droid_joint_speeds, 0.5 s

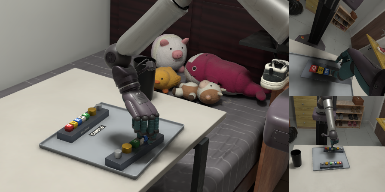R joints -10 61 5 77 13 75 -158, 474 138 62, 0 0 -100, -97 26 0, 17, tips 15 25 125, 15 68 126, 6 44 74, -10 40 66, -22 39 59. Torso joints 814. Base. Camera -109 1058 675, 49 -77 -41, -83 -56 5

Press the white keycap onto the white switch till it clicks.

[0.00, -0.02, 0.00, -0.01, 0.00, 0.02, 0.00, 0.82, 0.000, 0.000, 0.000, 0.000, 0.000, 0.000, 0.000, 0.000, 0.000, 0.000, 0.000, 0.000, 0.000, 0.000, 0.000, -0.003, 0.000, 0.000, 0.000]
